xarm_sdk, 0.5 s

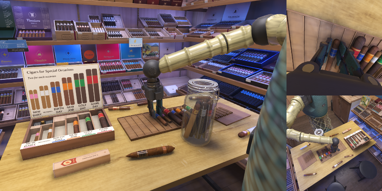R 724 -357 784, -4 -12 -99, -30 -94 13, 26. Base. Camera 156 228 1189, 70 -62 -36, -66 -76 1
arm.set_servo_cartesian([723.8, -357.3, 783.8, 172.6, 0.0, -17.8])
arm.set_gripper_position(197)
base.move(0.0, 0.0, 0.0)

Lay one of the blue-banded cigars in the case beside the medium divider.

arm.set_servo_cartesian([722.9, -358.1, 784.1, 172.6, -0.2, -17.8])
arm.set_gripper_position(129)
base.move(0.1, 0.0, 0.0)
